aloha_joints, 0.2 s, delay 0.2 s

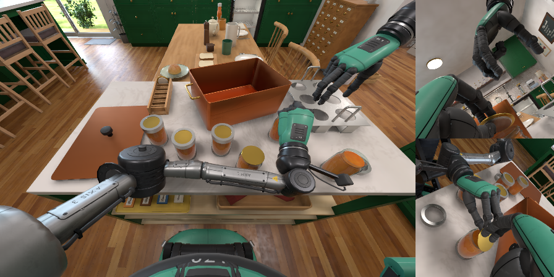R joints 107 65 -85 74 128 -103 -87, 482 -353 182, -1 0 -100, -27 96 0, 79, tips 15 0 124, 24 94 125, 6 94 125, -10 40 66, -21 39 59. L joints 64 -10 -94 90 -43 -85 89, 465 -255 123, 85 -23 -47, -45 12 -88, 3, tips 15 -38 125, 24 -55 126, 7 -56 125, -10 -42 56, -22 -42 51. Torso joints 214. Base. Head 0 43. Camera 150 0 415, 61 0 -79, 0 -100 0
[1.121, -0.166, -1.633, 1.568, -0.757, -1.477, 1.545, 0.03, 0.015, -0.038, 0.125, 0.024, -0.055, 0.126, 0.007, -0.056, 0.125, -0.010, -0.042, 0.056, -0.022, -0.042, 0.051, 1.860, 1.133, -1.489, 1.299, 2.229, -1.804, -1.526, 0.82, 0.015, 0.000, 0.124, 0.024, 0.094, 0.125, 0.006, 0.094, 0.125, -0.010, 0.040, 0.066, -0.021, 0.039, 0.059, 0.214, 0.000, 0.000, 0.000, 0.002, 0.752]

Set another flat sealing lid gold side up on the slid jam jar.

[1.121, -0.166, -1.634, 1.568, -0.759, -1.477, 1.546, 0.12, 0.015, -0.034, 0.125, 0.024, -0.060, 0.126, 0.007, -0.061, 0.125, -0.010, -0.039, 0.059, -0.021, -0.041, 0.051, 1.859, 1.133, -1.489, 1.299, 2.229, -1.804, -1.526, 0.82, 0.015, 0.000, 0.124, 0.024, 0.093, 0.125, 0.006, 0.094, 0.125, -0.010, 0.040, 0.066, -0.021, 0.039, 0.059, 0.214, 0.000, 0.000, 0.000, 0.002, 0.751]
